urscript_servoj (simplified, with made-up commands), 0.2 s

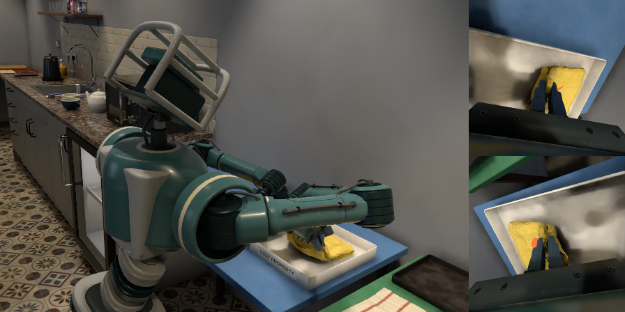R joints 98 32 -113 108 61 -64 -4, 514 -110 873, 47 1 -88, -88 0 -47, 7. L joints 79 18 -91 97 -128 83 172, 515 18 872, 47 1 -89, 89 0 47, 7. Torso joints 356. Base. Camera -396 -815 1507, 59 74 -31, 79 -61 5
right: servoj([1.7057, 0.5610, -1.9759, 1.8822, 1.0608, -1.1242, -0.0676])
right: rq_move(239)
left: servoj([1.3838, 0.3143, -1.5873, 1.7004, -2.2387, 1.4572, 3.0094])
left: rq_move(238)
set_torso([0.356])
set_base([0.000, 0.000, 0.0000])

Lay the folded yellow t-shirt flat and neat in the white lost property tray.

right: servoj([1.6827, 0.5609, -1.9899, 1.8994, 1.0202, -1.1202, -0.0322])
right: rq_move(243)
left: servoj([1.3237, 0.3153, -1.5637, 1.7150, -2.2962, 1.4753, 3.0118])
left: rq_move(243)
